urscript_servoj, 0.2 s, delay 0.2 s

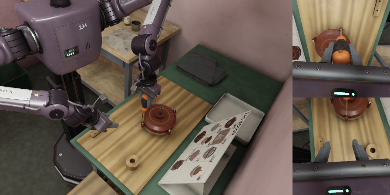R joints 112 55 -124 121 -31 20 71, 419 -56 211, 0 67 -74, 100 0 -1, 52. L joints 129 26 -128 112 -60 25 -96, 446 116 229, 0 0 -100, -100 -6 0, 33. Torso joints 814. Base. Camera 865 -371 924, -45 53 -72, 70 71 8
servoj([1.9495, 0.9574, -2.1678, 2.1051, -0.5397, 0.3504, 1.2332]) # right
rq_move(134) # right
servoj([2.2507, 0.4490, -2.2397, 1.9505, -1.0417, 0.4373, -1.6688]) # left
rq_move(179) # left
set_torso([0.814])
set_base([0.000, 0.000, 0.0000])

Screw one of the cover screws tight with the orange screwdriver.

servoj([1.9512, 0.9582, -2.1671, 2.1054, -0.5411, 0.3520, 1.2342]) # right
servoj([2.2739, 0.4324, -2.2794, 1.9539, -0.9930, 0.4475, -2.5105]) # left
rq_move(202) # left
set_torso([0.813])
set_base([0.000, 0.000, -0.0001])
